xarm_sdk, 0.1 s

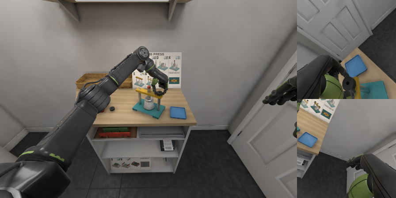R 390 -233 303, 0 0 -100, 100 0 0, 96, tips 15 -12 123, 21 106 124, 4 106 125, -13 107 122, -28 104 102. L 614 120 157, 0 0 -100, -17 99 0, 17, tips 17 -24 124, 15 -66 125, 6 -45 63, -10 -43 56, -22 -42 51. Camera 105 26 495, 76 24 -60, 30 -95 0
right.set_servo_cartesian([389.8, -233.0, 303.1, 180.0, -0.2, 90.0])
right.set_gripper_position(850)
right.move_thumb(15.0, -12.0, 123.1)
right.move_index(21.1, 105.6, 124.2)
right.move_middle(4.0, 106.2, 125.3)
right.move_ring(-12.5, 106.7, 121.6)
right.move_little(-28.1, 104.4, 102.2)
left.set_servo_cartesian([613.5, 120.2, 157.5, -180.0, 0.0, -170.1])
left.set_gripper_position(146)
left.move_thumb(16.5, -23.8, 124.3)
left.move_index(14.9, -65.9, 125.4)
left.move_middle(6.4, -44.8, 62.7)
left.move_ring(-10.0, -42.9, 55.9)
left.move_little(-21.7, -41.6, 51.3)

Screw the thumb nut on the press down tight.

right.set_servo_cartesian([390.2, -232.9, 302.9, 180.0, -0.2, 90.0])
left.set_servo_cartesian([614.3, 120.6, 157.4, -180.1, 0.1, -170.1])
left.set_gripper_position(25)
left.move_thumb(16.5, -25.8, 123.8)
left.move_index(15.5, -64.0, 124.9)
left.move_middle(6.4, -44.8, 62.6)
left.move_ring(-10.2, -43.3, 55.6)
left.move_little(-20.9, -40.7, 52.0)
